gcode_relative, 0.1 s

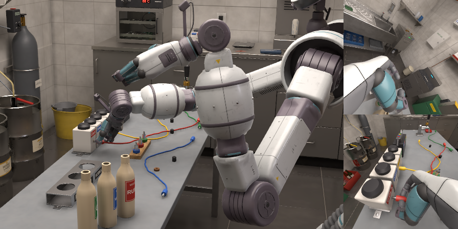R 950 81 839, 44 27 -85, 12 -96 -24, 3, tips 25 41 132, 27 72 135, 9 56 78. L 477 661 1304, 90 -20 -39, -10 -96 27, 20, tips 24 -30 133, 25 -87 135, 9 -54 93. Base. Camera -229 1807 1586, 42 -86 -28, -90 -45 1

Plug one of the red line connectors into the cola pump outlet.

T1 G91 G1 X-0.9 Y-0.2 Z0.2 A0.0 B0.0 C0.0 S0.0
T2 G91 G1 X0.0 Y0.0 Z0.0 A0.0 B0.0 C0.0 S20.0
